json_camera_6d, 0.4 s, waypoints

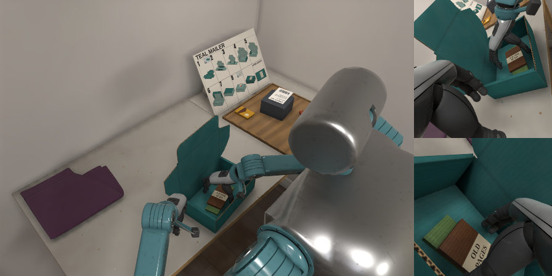R 42 208 1214, -2 73 68, -89 -33 33, 90, tips 15 -6 125, 21 100 126, 4 99 126. L -81 243 986, 1 68 73, -13 73 -67, 60, tips 15 -9 124, 21 -84 125, 4 -84 125. Base. Camera 1818, 0 -74 -67
{"right": {"position": [0.042, 0.208, 1.214], "rotation": [-0.463, 0.601, -0.652, -0.886, -0.328, 0.327], "gripper": 0.090, "thumb": [0.015, -0.006, 0.125], "index": [0.021, 0.100, 0.126], "middle": [0.004, 0.099, 0.126]}, "left": {"position": [-0.081, 0.243, 0.986], "rotation": [0.991, 0.088, -0.096, -0.130, 0.728, -0.673], "gripper": 0.060, "thumb": [0.015, -0.009, 0.124], "index": [0.021, -0.084, 0.125], "middle": [0.004, -0.084, 0.125]}, "base": [0.000, 0.000, 0.000]}

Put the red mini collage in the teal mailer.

{"right": {"position": [0.041, 0.177, 1.186], "rotation": [-0.463, 0.601, -0.652, -0.886, -0.328, 0.327], "gripper": 0.090, "thumb": [0.016, -0.007, 0.125], "index": [0.021, 0.099, 0.126], "middle": [0.004, 0.099, 0.126]}, "left": {"position": [-0.081, 0.243, 0.986], "rotation": [0.991, 0.088, -0.096, -0.130, 0.728, -0.673], "gripper": 0.060, "thumb": [0.015, -0.009, 0.124], "index": [0.021, -0.084, 0.125], "middle": [0.004, -0.084, 0.125]}, "base": [0.000, 0.000, 0.000]}
